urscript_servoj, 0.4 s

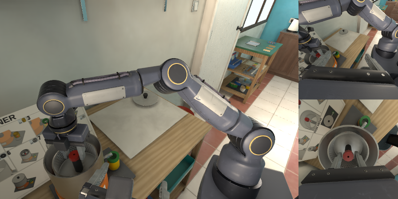R joints -16 62 26 46 -40 88 -66, 598 9 218, 0 0 -100, -98 -22 0, 41. L joints 3 -2 -2 115 46 70 65, 363 105 368, 12 -88 -46, -99 -6 -14, 110. Torso joints 505. Base. Camera 303 266 689, 19 -79 -59, -96 -27 5
servoj([-0.2753, 1.0826, 0.4573, 0.7945, -0.6968, 1.5386, -1.1452]) # right
rq_move(161) # right
servoj([0.0527, -0.0406, -0.0341, 2.0023, 0.7950, 1.2224, 1.1338]) # left
rq_move(0) # left
set_torso([0.505])
set_base([0.000, 0.000, 0.0000])

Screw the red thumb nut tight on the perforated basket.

servoj([-0.2352, 1.1067, 0.5883, 0.7914, -0.8092, 1.5761, -1.9226]) # right
set_base([0.000, 0.000, 0.0005])
